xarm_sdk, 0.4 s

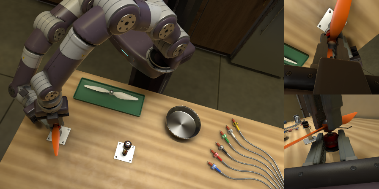R 499 167 935, -18 97 13, 98 19 -1, 28. L 499 168 972, 0 0 -100, 92 -40 0, 19. Base. Camera 601 551 1795, -44 -32 -84, -79 59 18
right.set_servo_cartesian([499.3, 166.6, 935.3, -2.3, -82.7, -77.0])
right.set_gripper_position(251)
left.set_servo_cartesian([498.9, 168.1, 972.3, -179.9, -0.1, 66.6])
left.set_gripper_position(173)
base.move(0.0, 0.0, 0.0)

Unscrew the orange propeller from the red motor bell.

right.set_servo_cartesian([499.7, 166.5, 935.2, -5.4, -82.6, -74.1])
right.set_gripper_position(0)
left.set_servo_cartesian([498.8, 168.4, 972.1, -180.0, -0.2, 83.2])
left.set_gripper_position(290)
base.move(-0.1, 0.0, 0.0)
